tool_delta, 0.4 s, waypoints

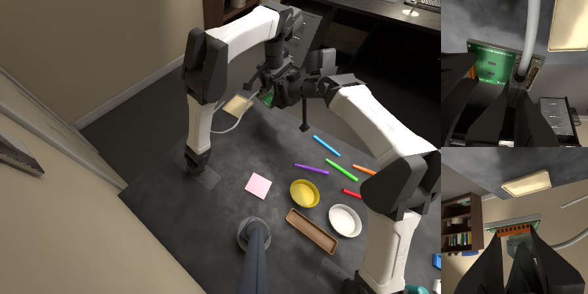R 215 473 494, -43 61 66, -81 6 -58, 40. L 173 452 541, 29 94 20, -59 1 81, 14. Camera 631, 0 85 53, 100 0 0

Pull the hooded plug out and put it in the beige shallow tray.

R500500500499503501495 L501500501500499500495
